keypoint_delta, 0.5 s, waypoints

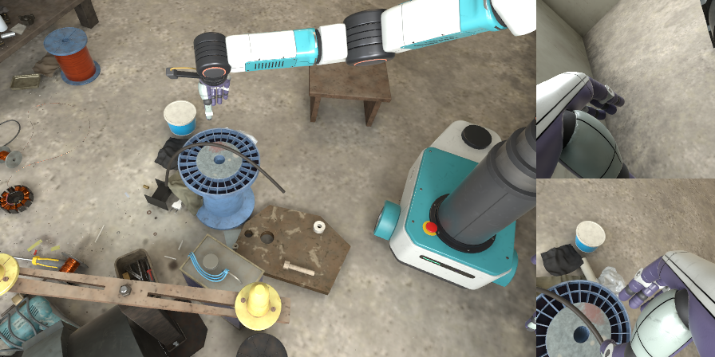R -118 728 663, -3 97 -25, -9 24 97, 47, tips 15 16 122, 21 78 123, 4 78 123, -12 79 120, -28 82 106. L 439 557 153, 0 100 0, 40 0 92, 93, tips 15 10 122, 21 -103 119, 4 -105 123, -13 -106 119, -28 -101 98. Camera 1221, 4 85 53, 100 -5 0

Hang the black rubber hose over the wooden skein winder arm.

R498502505494501505500498495t501502500i500500500m500500501r500500500l500498500 L500500500
